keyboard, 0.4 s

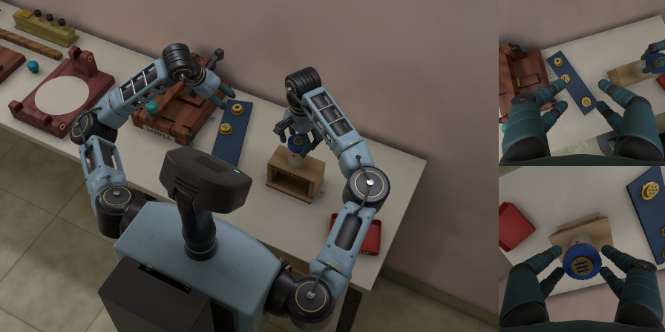R 113 1208 988, 0 100 0, -70 0 72, 54, tips 18 -35 131, 19 35 131, -19 36 131, -19 -35 131. L -95 1116 1080, 38 86 35, 69 0 -73, 44, tips 19 30 131, 19 -30 131, -19 -30 131, -19 30 131. Base. Camera 1399, -1 80 60, 100 1 0

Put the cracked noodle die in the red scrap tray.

R> q5 x13 thumb 0 7 0 index 0 -7 0 middle 0 -6 0 ring 0 7 0
